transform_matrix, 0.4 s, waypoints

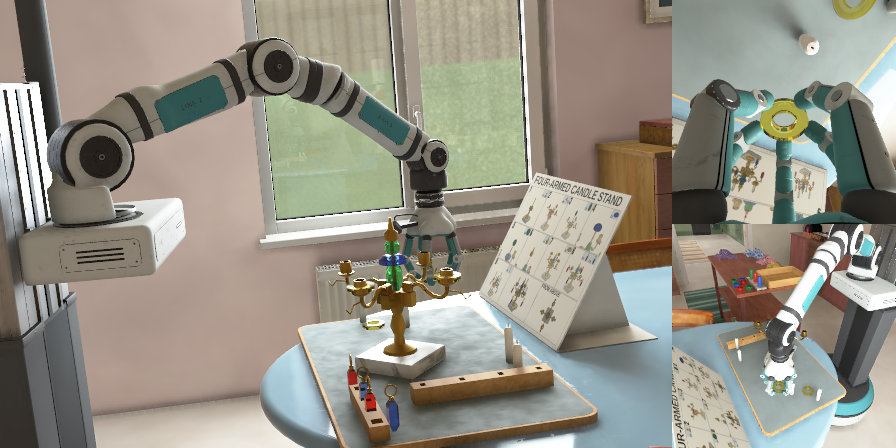R 650 347 116, -1 -2 -100, 34 94 -2, 43, tips 0 -30 146, 28 -9 146, 17 24 146, -17 24 146, -28 -9 146. Base. Camera 434 -1369 543, 1 99 -17, 100 -3 -9
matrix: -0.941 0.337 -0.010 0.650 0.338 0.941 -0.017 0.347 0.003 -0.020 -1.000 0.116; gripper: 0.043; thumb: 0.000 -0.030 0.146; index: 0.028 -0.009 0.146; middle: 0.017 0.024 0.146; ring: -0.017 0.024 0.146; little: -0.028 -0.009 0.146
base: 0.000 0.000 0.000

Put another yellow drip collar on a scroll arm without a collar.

matrix: -0.927 0.373 -0.023 0.628 0.374 0.927 -0.038 0.241 0.007 -0.044 -0.999 0.228; gripper: 0.028; thumb: 0.000 -0.023 0.143; index: 0.019 -0.006 0.142; middle: 0.012 0.016 0.142; ring: -0.012 0.016 0.142; little: -0.019 -0.006 0.142
